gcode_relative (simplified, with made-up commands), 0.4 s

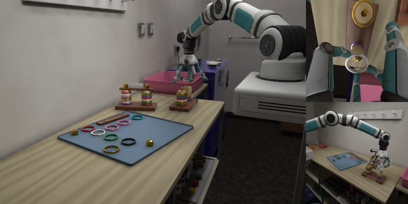R 553 -521 143, 0 1 -100, 74 -67 -1, 54, tips 0 -36 138, 101 -33 139, 20 28 135, -20 28 135, -101 -33 139. Base. Camera 36 965 443, 43 -86 -27, -89 -45 0

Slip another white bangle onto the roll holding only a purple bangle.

G91 G1 X1.0 Y-0.1 Z-37.9 A0.0 B0.0 C0.0 S39.0
